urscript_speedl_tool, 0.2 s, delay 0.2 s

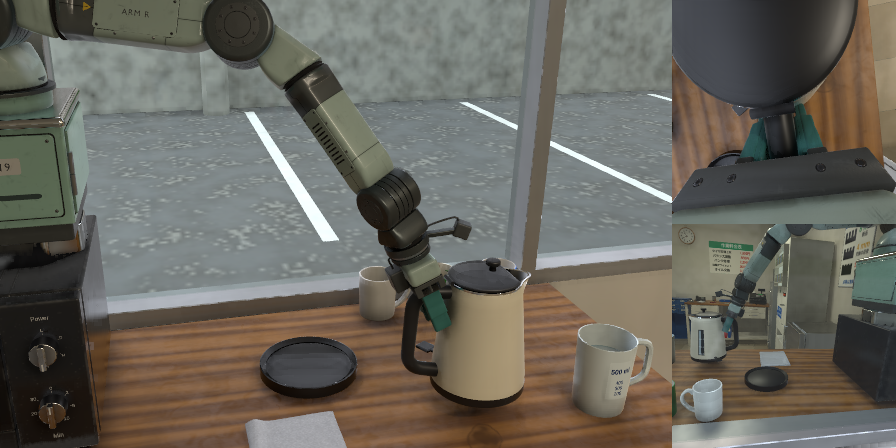R 165 543 1012, 38 92 8, 24 -2 -97, 28. Camera 725, 0 36 93, 100 -1 0

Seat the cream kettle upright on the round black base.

speedl(in_tool([-0.160, -0.112, -0.086, 0.00, 0.00, 0.00]), a=5)
rq_move(255)
